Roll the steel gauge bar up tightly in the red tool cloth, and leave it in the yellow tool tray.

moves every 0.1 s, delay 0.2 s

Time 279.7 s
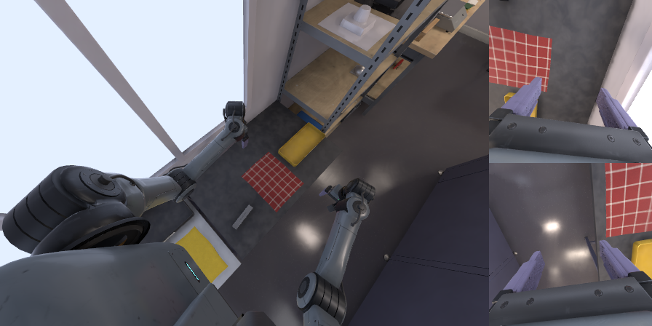C568 R602701285500600500430500572094e551636211 L493688359500600500430500572094e444646289

hold
B500499502
B502495507
B504490514
B506485520
B507481527
B509477534
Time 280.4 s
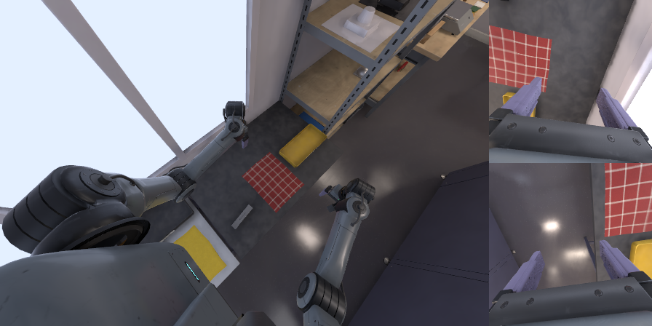C567 R602701285500600500430500572094e551636211 L493688359500600500430500572094e444646289

B512472540
B514468546
B515464552
B516461557
B518458561
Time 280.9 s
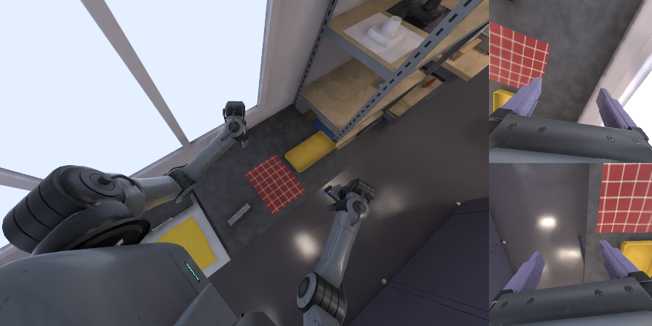C568 R602701285500600500430500572094e551636211 L493688359500600500430500572094e444646289

B520455566
B521452570
B522450573
B524448576
B525446579
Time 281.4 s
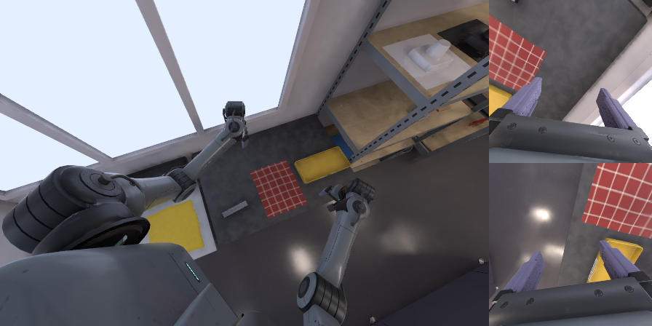C568 R602702285500600500430500572094e551636211 L493688359500600500430500572094e444646289

B525445581
B525444582
B526444583
B526444583
B525444582
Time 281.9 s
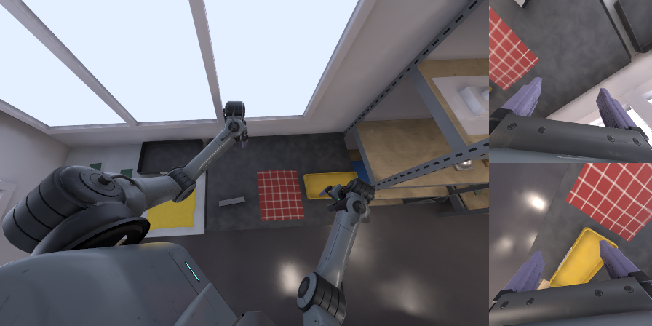C568 R602702285500600500430500572094e551636211 L493688359500600500430500572094e444646289

B525444581
B525446580
B524447578
B523449575
B522451572
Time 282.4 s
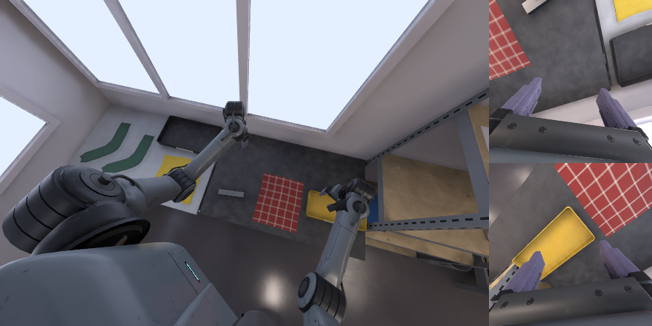C567 R602701285500600500430500572094e551636211 L493688359500600500430500572094e444646289

B521453568
B519456564
B517459559
B516463554
B514467549
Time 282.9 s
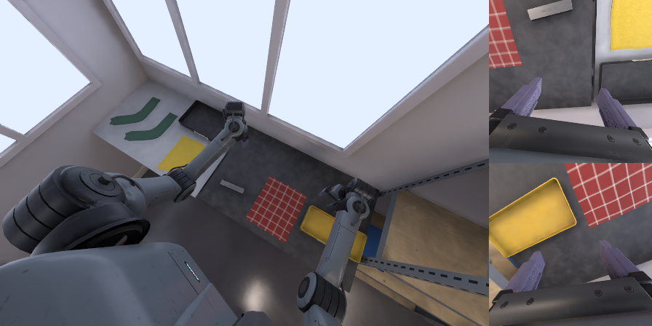C568 R602701285500600500430500572094e551636211 L493688359500600500430500572094e444646289

B512470544
B510474538
B509479531
B507483524
B505487517
